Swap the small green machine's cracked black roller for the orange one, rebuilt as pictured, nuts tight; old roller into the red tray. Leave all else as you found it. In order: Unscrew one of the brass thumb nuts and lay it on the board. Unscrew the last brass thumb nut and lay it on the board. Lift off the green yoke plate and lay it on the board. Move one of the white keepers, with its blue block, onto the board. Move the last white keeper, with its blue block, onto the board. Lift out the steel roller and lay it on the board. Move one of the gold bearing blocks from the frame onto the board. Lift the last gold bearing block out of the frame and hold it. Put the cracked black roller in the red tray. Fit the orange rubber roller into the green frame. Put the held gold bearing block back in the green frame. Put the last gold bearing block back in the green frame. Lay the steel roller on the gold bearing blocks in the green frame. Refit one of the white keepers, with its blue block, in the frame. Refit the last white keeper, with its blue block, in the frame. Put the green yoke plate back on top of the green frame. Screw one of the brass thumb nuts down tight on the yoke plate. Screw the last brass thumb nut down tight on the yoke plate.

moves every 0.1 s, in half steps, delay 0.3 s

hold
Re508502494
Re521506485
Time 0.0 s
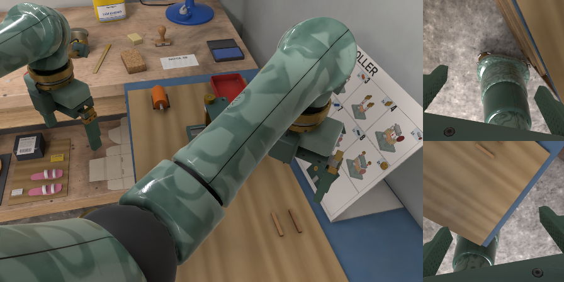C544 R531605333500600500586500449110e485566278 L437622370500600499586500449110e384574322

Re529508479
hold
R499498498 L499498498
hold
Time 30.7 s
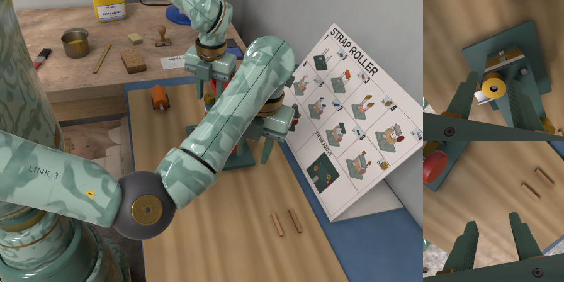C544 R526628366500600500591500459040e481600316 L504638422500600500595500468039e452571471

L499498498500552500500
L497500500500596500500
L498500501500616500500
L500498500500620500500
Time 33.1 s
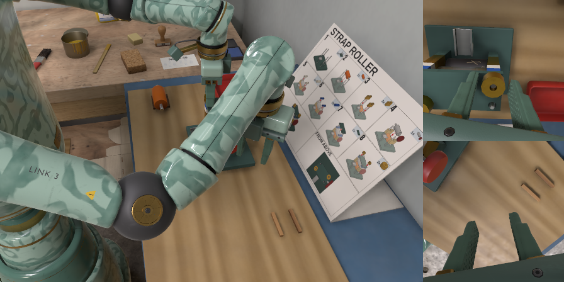C544 R526628366500600500591500459040e481600316 L504638422499600500507500600038e448595466

hold
hold
hold
L498500501500450500500
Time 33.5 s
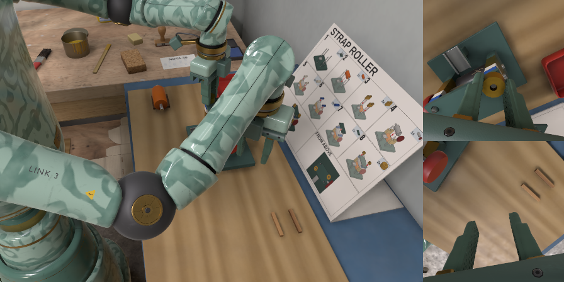C544 R526628366500600500591500459040e481600316 L504638422499600500548500588025e448598465

L498500501500400500500
L498500501500380500500e504482509
L498500501500380500500
L497500500500380500500
L497500500500378500500
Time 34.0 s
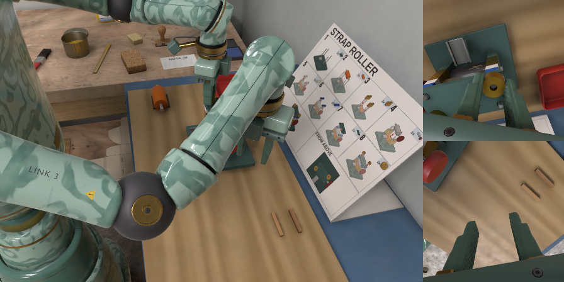C544 R526628366500600500591500459040e481600316 L504638422499600500514500599025e448595466

L497500500500378500500
L497500500500380500500
L499500498500380500500e502484506
L499500498500378500500
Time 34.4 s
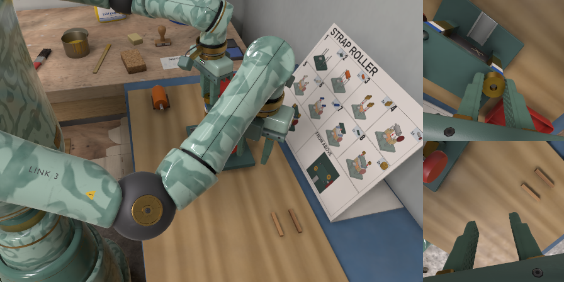C544 R526628366500600500591500459040e481600316 L504638422499600500432500573025e449591468

L499500498500378500500
L499500498500380500500
L499500498500380500500
L499502498500380500500
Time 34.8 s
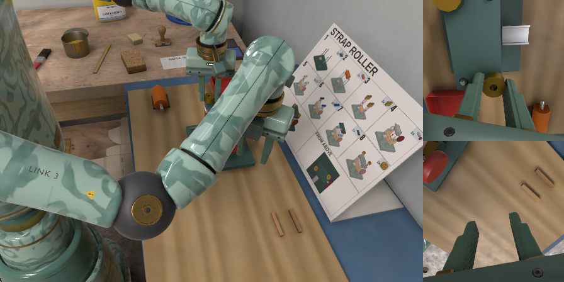C544 R526628366500600500591500459040e481600316 L504637422499600500400499492025e450586470

L498502501500380500500
L498502501500378500500
L500502500500378500500
L500502500500380500500e501484502
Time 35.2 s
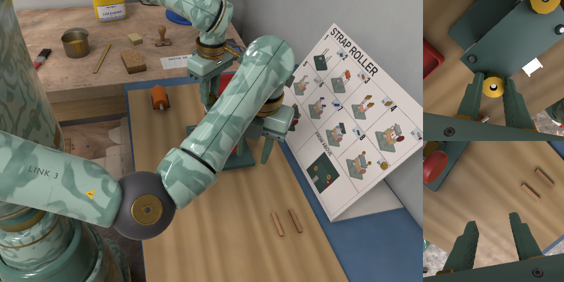C544 R526628366500600500591500459040e481600316 L504637422500600500444499417025e451581471

L500502500500380500500
L498500501500378500500
L498498501500378500500
L500494500500388500500
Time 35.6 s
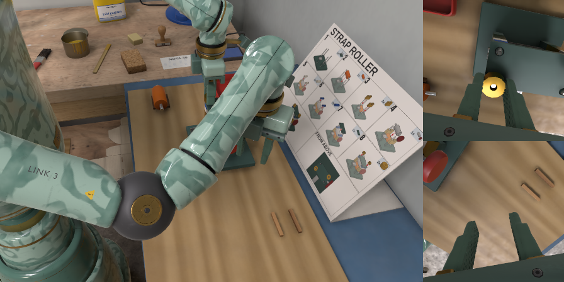C544 R526628366500600500591500459040e481600316 L504637422500600499530500405025e451576471

L500492500500430500500
L497494500502474499500
hold
hold
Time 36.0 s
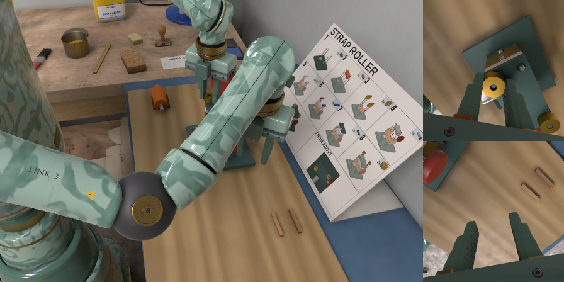C544 R526628366500600500591500459040e481600316 L504637422500600500592500462025e452571471

L500498500
hold
R495500516500508500500 L499492498
R490500547500520500500e494510546 L499482498
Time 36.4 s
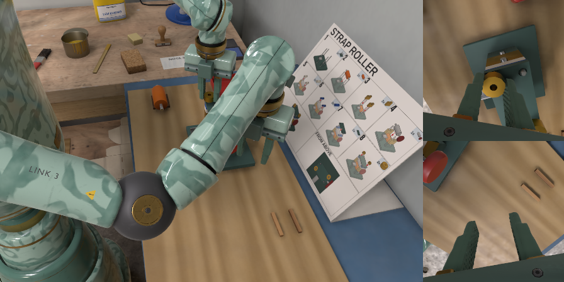C544 R526628366500600500591500459040e481600316 L504637422500600500596500473025e452569471

R484500576500532500500 L495476514500514500500
R479500597499540498500 L489478535498542501500
R477500604499542498500 L480484561498566501500
R478500605500542500500 L473492582500584500500
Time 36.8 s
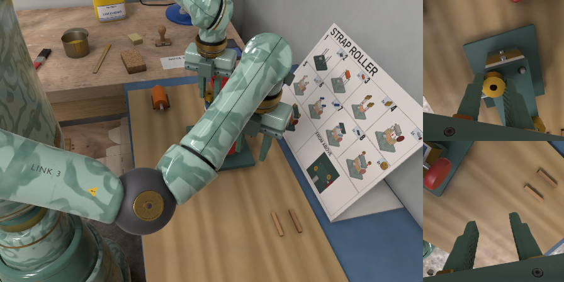C544 R525628371500600500588501453040e480601320 L504635422500600500596500473025e452568471

R481504590502538499500 L470498591500594500500
R484508566500530497500 L469502594501596502500
R490508537499518498500 L469508594501596502500
R496504515500508500500e495496514 L471516593500598500500
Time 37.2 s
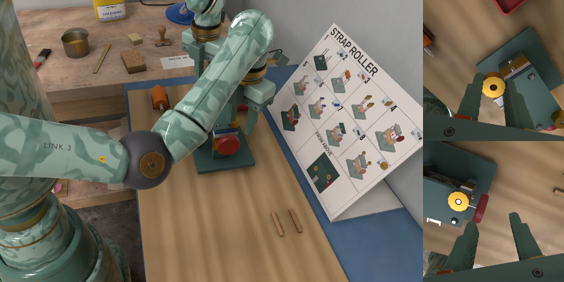C544 R520629392499600500570500429040e477601340 L500632434500600499575499434025e446569481

L471528590500598500500
L472540584502596499500
L475556575502596499500
L479570562503598500500
